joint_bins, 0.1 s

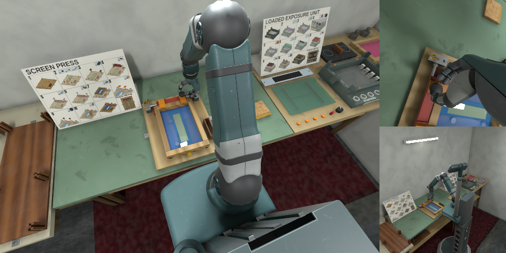R joints 7 37 103 40 109, 573 -34 79, 26 54 -80, -35 -72 -60, 32, tips 15 24 124, 24 71 125, 6 72 125. Torso joints 695. Base. Camera 2 149 766, 47 -18 -87, -35 -94 0

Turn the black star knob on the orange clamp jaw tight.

129 132 120 132 86 90 128 128 128 128 128 128 128 128 128 128 128 128 128
